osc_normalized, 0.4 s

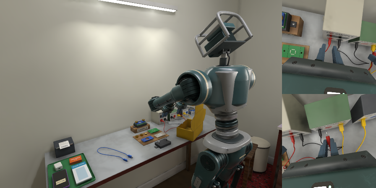R 559 -192 100, 40 0 -92, 2 -100 1, 10. L 564 -22 106, 51 -2 -86, -4 -100 0, 22. Base. Camera -485 830 629, 84 -49 -23, -51 -86 -4

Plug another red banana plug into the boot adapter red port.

[0.051, -0.025, -0.336, 0.000, 0.016, 0.010, 0.99, -0.184, 0.112, 0.522, -0.006, -0.016, -0.206, 0.59, 0.000, 0.000, 0.000]
